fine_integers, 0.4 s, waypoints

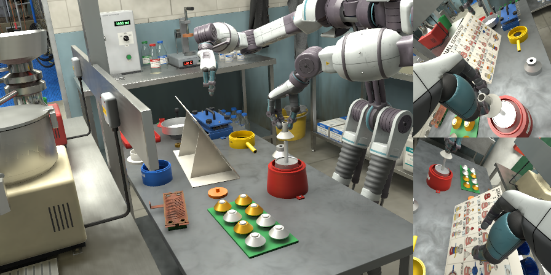R 571 -279 302, 0 0 -100, 50 86 0, 26, tips 22 26 153, 22 90 155, 9 54 92. L 507 178 253, -1 -1 -100, -42 91 0, 11, tips 21 -40 153, 34 -73 155, 9 -70 154. Base. Camera 1265 1349 716, -35 -88 -34, -91 40 -9
57108,-27921,30201,8165,30308,-47,2632,2169,2553,15348,2222,9012,15479,878,5437,9240,50715,17767,25297,6662,-30598,103,1139,2125,-3962,15298,3394,-7306,15472,896,-6976,15382,0,0,0

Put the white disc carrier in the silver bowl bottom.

57107,-27906,30181,8167,30311,-52,2673,2172,2545,15349,2176,9037,15525,876,5444,9259,50667,18024,19775,6614,-30315,633,0,2244,-4838,15073,3248,-6616,15258,881,-6653,15250,-13,-16,1
